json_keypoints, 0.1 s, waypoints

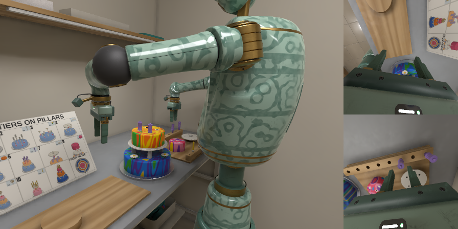R 387 -551 948, 0 1 -100, -27 -96 -1, 36. L 485 167 1031, 1 2 -100, 76 -65 0, 76. Base. Camera 53 824 1292, 24 -95 -21, -96 -26 6
{"right": {"points": [387.3, -551.7, 1068.1, 394.8, -524.3, 948.2, 379.6, -577.9, 947.9]}, "left": {"points": [483.1, 165.5, 1151.1, 520.8, 136.2, 1031.1, 448.4, 198.7, 1031.2]}, "base": [0.0, 0.0, 0.000]}

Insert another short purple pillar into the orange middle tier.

{"right": {"points": [388.8, -552.5, 1065.6, 396.7, -525.5, 945.7, 381.5, -579.1, 945.5]}, "left": {"points": [483.3, 165.8, 1151.0, 521.3, 136.9, 1031.0, 448.2, 198.5, 1031.1]}, "base": [0.0, -0.1, 0.000]}
